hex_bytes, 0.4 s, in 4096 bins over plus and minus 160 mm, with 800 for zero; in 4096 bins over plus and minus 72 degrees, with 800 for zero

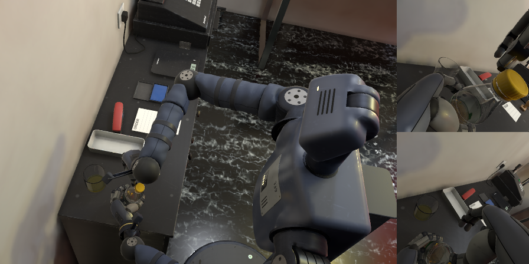R -76 1060 601, -2 100 2, -35 -2 94, 50, tips 15 13 125, 23 77 125, 6 77 125, -10 40 66, -22 39 59. L -69 1181 597, 36 35 87, 92 2 -39, 53, tips 12 -9 124, 24 -74 125, 7 -79 125, -10 -43 56, -22 -42 51. Camera 1281, 11 80 60, 99 -14 0

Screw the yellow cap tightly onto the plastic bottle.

84A8327F88008008007037FC81B8008008008008008008008008008008008008008008008008008008009B48137FE800800800800800800800800800800800800800
